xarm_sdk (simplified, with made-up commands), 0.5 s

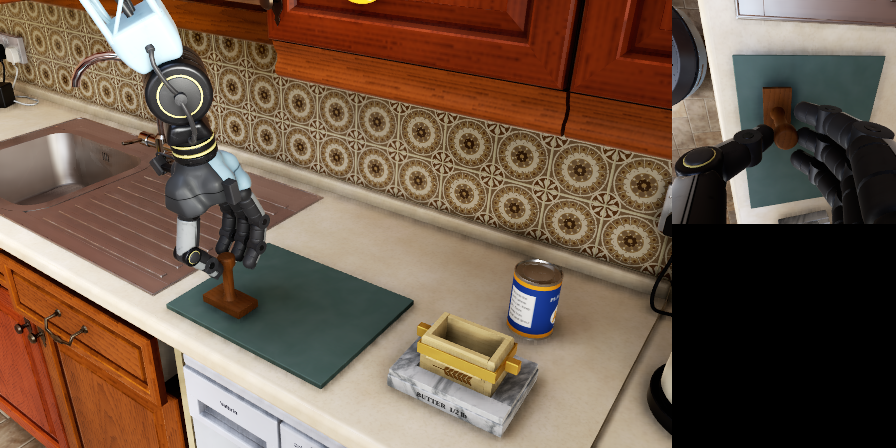R 621 173 929, 16 7 -98, 91 37 17, 22, tips 0 -22 175, 30 19 177, 0 23 178, -30 19 177. Camera 379 -628 1428, 42 78 -48, 88 -47 0
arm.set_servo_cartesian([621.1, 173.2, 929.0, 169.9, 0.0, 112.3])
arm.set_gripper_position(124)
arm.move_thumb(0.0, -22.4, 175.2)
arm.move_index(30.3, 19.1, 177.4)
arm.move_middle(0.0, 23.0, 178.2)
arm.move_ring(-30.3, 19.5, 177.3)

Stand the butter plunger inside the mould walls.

arm.set_servo_cartesian([645.3, 139.4, 963.6, 169.9, 0.0, 112.9])
arm.set_gripper_position(40)
arm.move_thumb(0.0, -15.3, 172.3)
arm.move_index(30.3, 16.3, 176.5)
arm.move_middle(0.0, 14.4, 176.3)
arm.move_ring(-30.3, 16.7, 176.4)
